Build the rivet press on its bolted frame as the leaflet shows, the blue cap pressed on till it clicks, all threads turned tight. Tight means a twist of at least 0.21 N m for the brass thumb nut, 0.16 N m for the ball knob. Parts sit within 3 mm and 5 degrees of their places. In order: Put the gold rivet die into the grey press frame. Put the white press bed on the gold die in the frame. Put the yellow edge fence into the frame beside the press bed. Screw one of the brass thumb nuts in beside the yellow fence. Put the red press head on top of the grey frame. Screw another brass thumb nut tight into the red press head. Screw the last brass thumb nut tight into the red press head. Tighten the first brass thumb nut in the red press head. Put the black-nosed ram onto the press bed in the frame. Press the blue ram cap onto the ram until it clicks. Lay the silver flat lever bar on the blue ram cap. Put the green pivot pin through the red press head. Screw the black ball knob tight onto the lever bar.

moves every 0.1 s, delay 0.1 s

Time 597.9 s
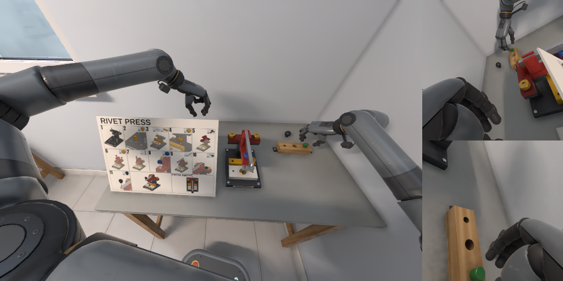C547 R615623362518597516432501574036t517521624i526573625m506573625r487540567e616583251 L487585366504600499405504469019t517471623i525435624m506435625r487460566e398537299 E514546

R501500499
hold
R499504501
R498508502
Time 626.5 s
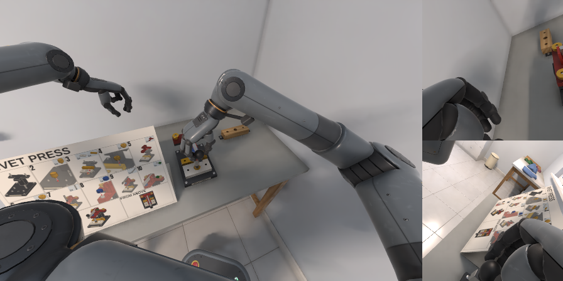C547 R490590317500600500405500469026t517526624i525569625m506568625r486542556e588566288 L416578359499600499445499416019t517471623i525435624m506435625r487460566e383524253 E514546

R500499498500551501500i500498499
R499500498500552501500e509499494
R498500499500552500500
R498499499500552500500t502503500i500498500
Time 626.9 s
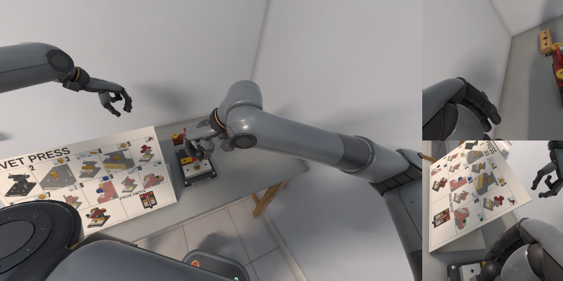C547 R490589316499600500410499544026t517526623i525568625m506568625r486542556e597564283 L416578359499600499445499416019t517471623i525435624m506435625r487460566e383524254 E514546

R499499500500552500500t501504499r500498510
R499499500501549500500r500499505
R499499500501532500500t500501500i500499500m500499500r500500501
R500499500501509499500t500499500i500501500m500501500r500502494
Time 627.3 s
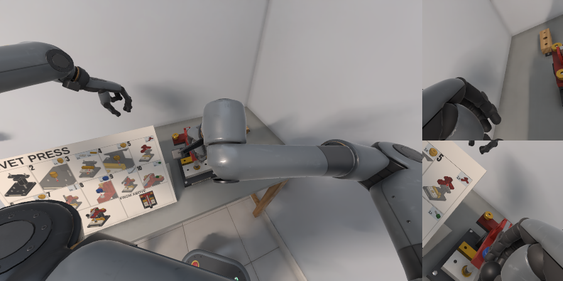C547 R490589316498600499464500593025t517526623i525568625m506568625r487541562e589563288 L416578359499600499445499416019t517471623i525435624m506435625r487460566e383524253 E514546

R501500500500481499500t500498500
R502500500500459499500t500498500i500503500m500502500
R503500500500449500500t500497500i500503500m500503500
R502500501500447500500i500503500m500504500
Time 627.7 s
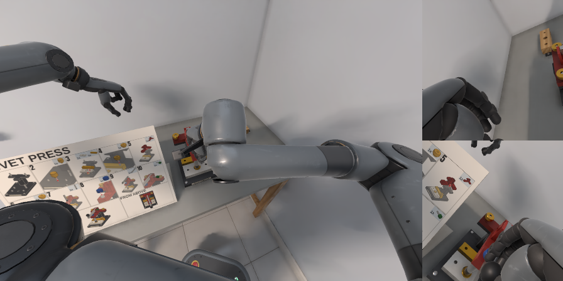C547 R490589316499600500446500584029t517524623i526569625m506569625r486543557e592564286 L416578359499600499445499416019t517471623i525435624m506435625r487460566e383524254 E514546

R501500501500447500500t500498500r500499501
R500500501499447500500r500499503
R500500502499448500500t500499500i500501500r500499505
R500499501500448501500t500499500r500499505
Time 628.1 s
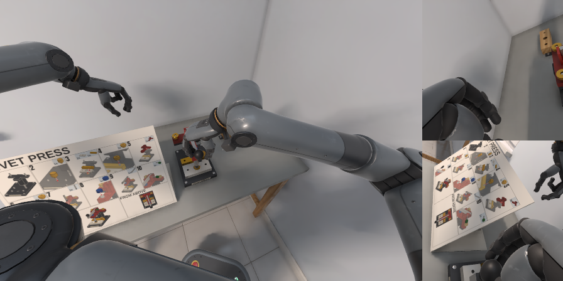C547 R490589316500600500402500522034t517522623i526572625m506573625r487542557e596563284 L416578359499600499445499416019t517471623i525435624m506435625r487460566e383524254 E514546

R500499501499447501500r500499506
R500499501499447500500t500499500r500499505
R499500500500447500500
R499500500500451500500t500502500i500496500m500497500r500500502
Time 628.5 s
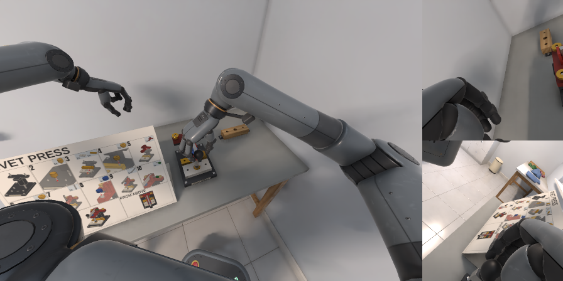C547 R491589317499600500415499447036t517521623i526573625m506573625r487540564e584563290 L416578359499600499445499416019t517471623i525435624m506435625r487460566e383524253 E514546

R499500500500470499500t500505500i499494500m500495500
Rm500495500r500500501
Rt500501500i500498499m500499500
R502500500500504500500t500505499i500496499m500498499r500500499
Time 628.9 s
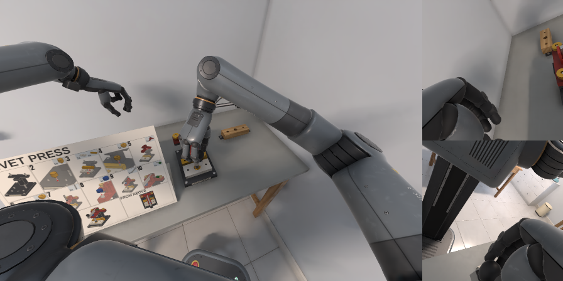C547 R490589317499600500448499415028t517524623i525569625m506569625r487540566e573562294 L416578359499600499445499416019t517471623i525435624m506435625r487460566e383524253 E514546

R501500500500522500500t501511497i499493498m500496498r500500497
R501500500500541500500t501509498i500495499m500497499
R501500499500550500500i500494498m500497499r500500497
R501499499500553500500t502509498i499493498m500497499r500500497e542500481
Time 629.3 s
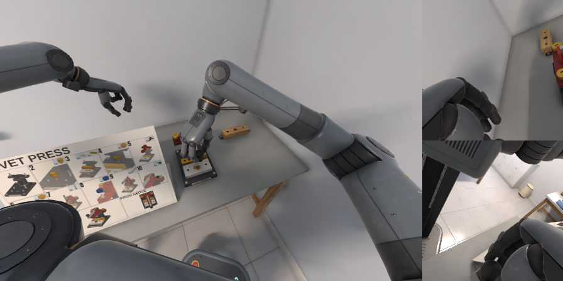C547 R491590317499600500424500435025t516527623i525568625m506568624r487540564e580563292 L416578359499600499445499416019t517471623i525435624m506435625r487460566e383524253 E514546

R500499498500553500500t502510497i499492498m500496498r500500497
R500499498500552501500t503512497m500495498r500500497
R499500498501552501500t503514496i499491498r500500497
R499499498501552501500t503516496i499490498m500494498e509497494
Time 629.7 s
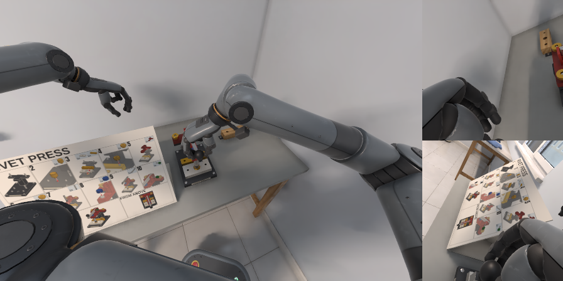C547 R491590317500600500400500507024t516527623i525567624m506567623r487540561e595563285 L416578359499600499445499417019t517471623i525435624m506435625r487460566e383524253 E514546

R499499499500552501500r500501498
R499499499500552501500t503516496i499488497m500493498r500501498
R498499499501552500500t503515496i499489497
R498499499501549500500t502510498i499492498m500495499
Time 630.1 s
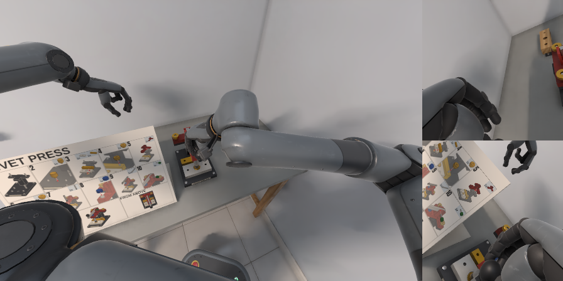C547 R490589316499600499433500574023t516528623i525567625m506567623r487541558e595561284 L416578359499600499445499416019t517471623i525435624m506435625r487460566e383524254 E514546

R499498499501532500500t501504499i500498499m500499499r500500501
R500499500501509500500t500499500i500501500m500501500
R501499500500481499500i500502500m500502500
R502499500500459499500t500499500i500502500m500502500
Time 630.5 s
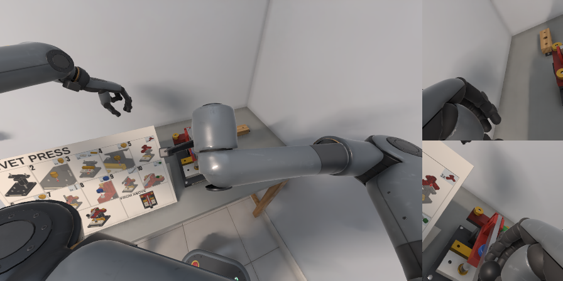C547 R490589316498600500472500596025t516526623i525568625m506567624r487541558e588560289 L416578359499600499445499416019t517471623i525435624m506435625r487460566e383524253 E514546

R502499500500449500500t500498500i500502500m500503500
R501500500500447500500t500497500i500503500m500503500
R500500501500447501500
R500500501500447501500m500500499
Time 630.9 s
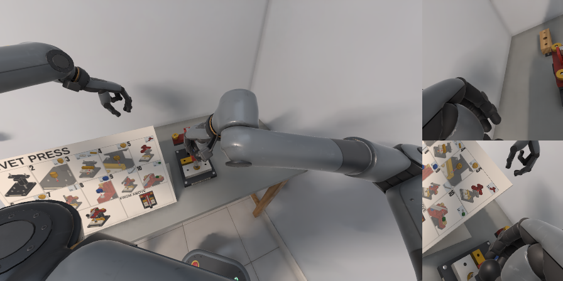C547 R490589316500600500418500558031t517524623i526572625m506570624r487541558e597561284 L416578359499600499445499416019t517471623i525435624m506435625r487460566e382524254 E514546

R501499501500447501500i500501500m500501500r500499502
R500499501499447500500t500499501r500499505
R499499501499448500500t500499500m500501501
R499499500499448500500t500499500
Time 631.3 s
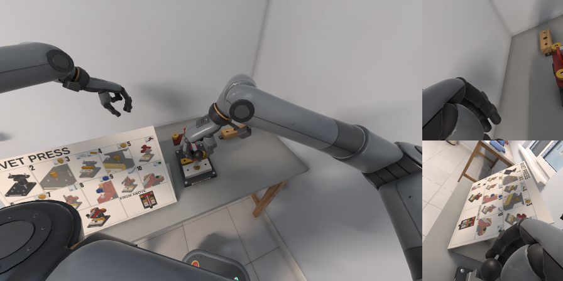C547 R491590317500600500401500483034t516522623i526573625m506572624r487540560e592562286 L416578359499600499445499416019t517471623i525435624m506435625r487460566e382524254 E514546

R499500500500447500500r500500502
R499500500500451500500t500502501i500496500m500498501r500500504
R500500500500470500500t500504501i499494500m500496501
Rm500495500
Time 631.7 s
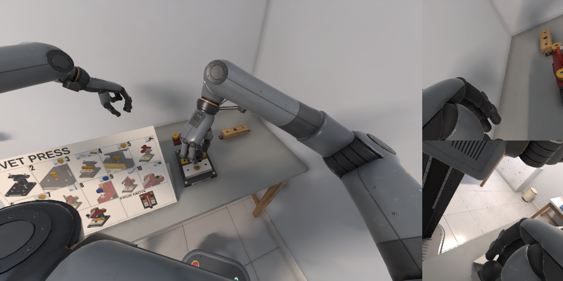C547 R490590317499600500440499420034t516522623i526573625m506572624r487540564e575561294 L416578359499600499445499416019t517471623i525435624m506435625r487460566e383524253 E514546

R501500500t501505499i500497499m500497499
Rt501512497i499494498m500494498r500500498
R500500500500500500500t500502500i500499500m500499500r500500499
Rt500501500
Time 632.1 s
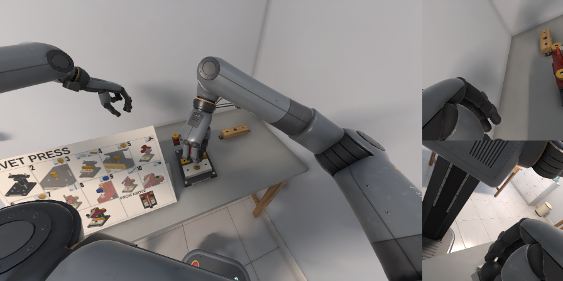C547 R490590317499600500448499415025t517526623i525568624m506568624r487540567e573561295 L416578359499600499445499416019t517471623i525435624m506435625r487460566e382524254 E514546

R500499500t501506498i500497499m500498499
R500500500500503500500t501511497i500494498m500495498r500500497
R501500500500522500500t501508498i500496499m500496499
R501499500500542499500t501508498i500495499m500496499e537501488
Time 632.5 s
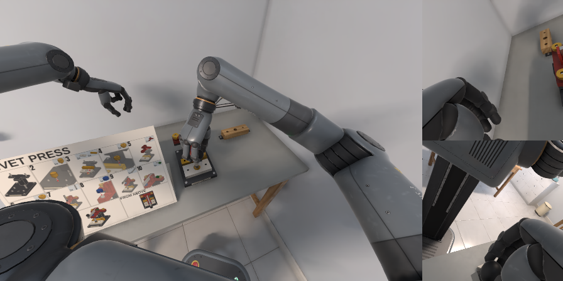C547 R490590317499600500446499416024t517527623i525568624m506567624r487540565e573561294 L416578359499600499445499416019t517471623i525435624m506435625r487460566e383524254 E514546

R502499499500551500500t502510498i500494499m500495499r500500497
R502500499501552500500
R500500499500552500500t502509498i500495499r500500497
R499499499500552501500t501508498i500496499r500500497
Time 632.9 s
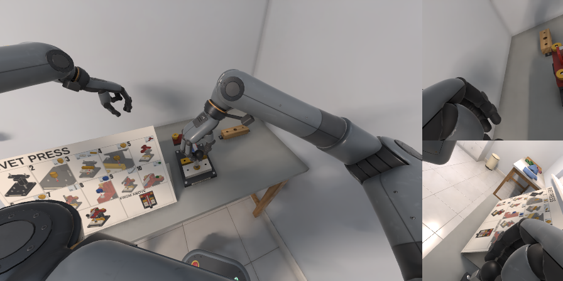C547 R490590317500600500405500468024t516527623i525567624m506567624r487540561e589561288 L416578359499600499445499416019t517471623i525435624m506435625r487460566e382524254 E514546

R499500498501552501500t501507499i500497499m500497499
R500500498501552501500t501505499m500498499r500501498e510497493
R499499498500552501500
R499499499500552500500t501505499i500497500r500502500
